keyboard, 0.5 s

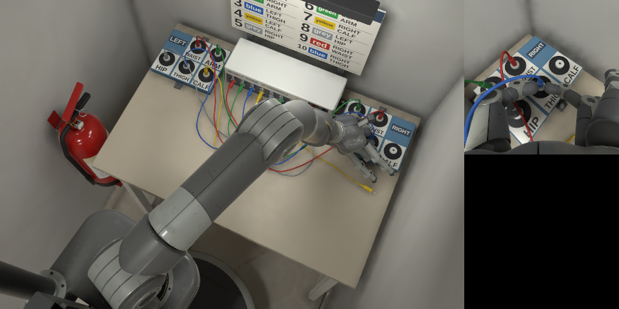R 372 1413 593, 70 69 18, 21 3 -98, 10, tips 0 -18 158, 30 118 162, 0 15 159, -30 117 163. Base. Camera 1470, -3 93 36, 100 3 0

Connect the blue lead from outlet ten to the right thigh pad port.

> d8 r3 w1 k1 j1 z7 thumb 0 1 -1 middle 0 -2 0 ring 0 5 -4
